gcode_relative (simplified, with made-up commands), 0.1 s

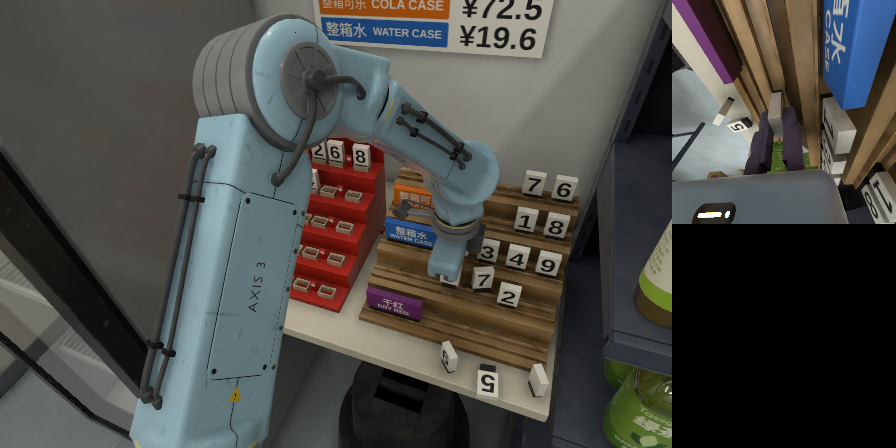R 570 -99 107, 0 -1 -100, 100 0 0, 11. Base. Camera 78 -176 678, 63 36 -69, 41 -91 -11

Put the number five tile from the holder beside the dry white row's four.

G91 G1 X3.0 Y15.2 Z13.5 A0.0 B0.0 C0.0 S7.0
